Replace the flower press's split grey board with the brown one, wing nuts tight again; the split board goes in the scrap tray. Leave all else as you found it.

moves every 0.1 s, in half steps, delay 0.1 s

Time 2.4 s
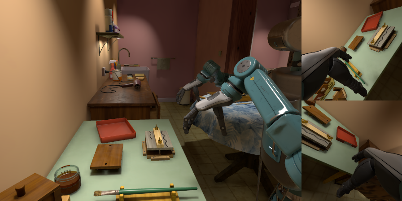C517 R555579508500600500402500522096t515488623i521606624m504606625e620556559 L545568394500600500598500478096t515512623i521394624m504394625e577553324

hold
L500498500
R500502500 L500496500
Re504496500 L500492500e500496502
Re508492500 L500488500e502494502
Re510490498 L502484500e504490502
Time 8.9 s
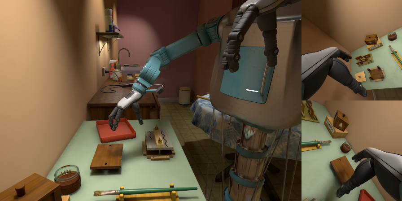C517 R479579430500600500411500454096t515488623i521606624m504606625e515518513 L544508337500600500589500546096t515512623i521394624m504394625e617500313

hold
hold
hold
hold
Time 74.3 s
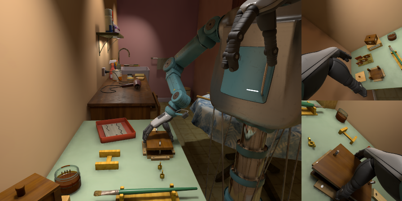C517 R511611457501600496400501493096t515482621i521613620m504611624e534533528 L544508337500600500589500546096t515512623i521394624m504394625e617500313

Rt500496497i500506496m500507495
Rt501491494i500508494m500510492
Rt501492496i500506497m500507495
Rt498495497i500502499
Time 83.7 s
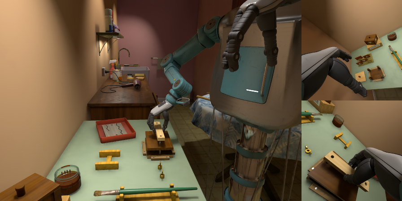C517 R511597458500600500400500493025t515525625i524565626m507566625e531528530 L544508337500600500589500546096t515512623i521394624m504394625e617500313

hold
hold
R496504500498500498500
R494506500
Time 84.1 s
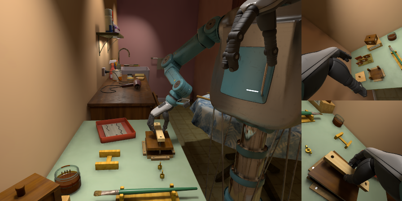C517 R511598458501600499400500493025t515525625i524565626m507566625e531528530 L544508337500600500589500546096t515512623i521394624m504394625e617500313

R496506500498502498500
R498506500
R500506500
R500504500
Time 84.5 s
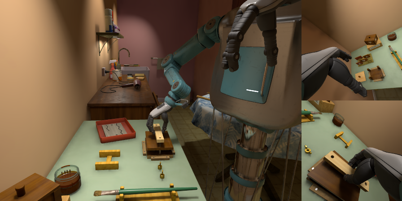C517 R510599458501600498400501494025t515525625i524565626m507566625e531529530 L544508336500600500589500546096t515512623i521394624m504394625e617500313

R500506500
R500508500
hold
hold
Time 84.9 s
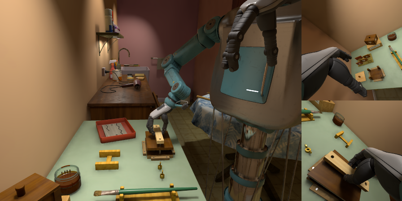C517 R510600458501600498400501494025t515525625i524565626m507566625e532529530 L544508336500600500589500546096t515512623i521394624m504394625e617500313

hold
R500510500
R500520500
R502522500
R502518500t502516496i499490497m499494498
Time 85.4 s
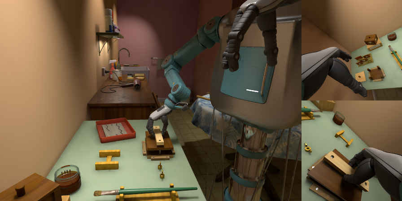C517 R510603458501600498400501494025t515525625i524565626m507566625e532530529 L544508336500600500589500546096t515512623i521394624m504394625e617500313

R500510500t501505499i500497499m500498499
Rt500499500i500501500m500501500
Rt500499500i500502500
Rt500499500i500502500m500502500
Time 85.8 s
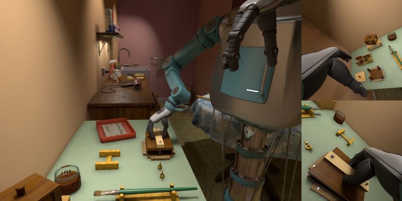C517 R510605458501600498400501494029t515523625i524567626m507567625e533531529 L544508336500600500589500546096t515512623i521394624m504394625e617500313

Rt500498500i500503500m500503500
Rt500495500i499507500m500506500
Rt500494499i499510499m500507500
Rt500496499i500510499
Rt500499500i500504500
